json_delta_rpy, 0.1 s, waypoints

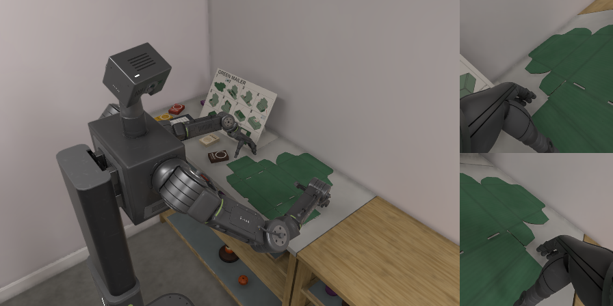R 627 -208 30, -14 19 -97, 98 17 -11, 81, tips 13 -10 103, 18 89 104, 3 90 105, -11 90 102, -24 88 86. L 642 213 40, -15 -19 -97, -96 24 10, 81, tips 13 10 103, 18 -89 104, 3 -90 105, -11 -90 102, -24 -88 86. Base. Camera -255 -822 1053, 49 64 -59, 79 -61 0

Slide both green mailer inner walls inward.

{"right": {"position": {"x": -1.2, "y": -0.1, "z": -14.8}, "rotation": {"roll": -0.2, "pitch": -0.1, "yaw": -0.1}, "thumb": {"thumb_x": 0.0, "thumb_y": 0.1, "thumb_z": 0.0}}, "left": {"position": {"x": -0.2, "y": 0.3, "z": -19.6}, "rotation": {"roll": 0.5, "pitch": -0.1, "yaw": 0.1}}, "base": {"forward": -0.2, "left": -0.3, "turn_left": 0.0}}
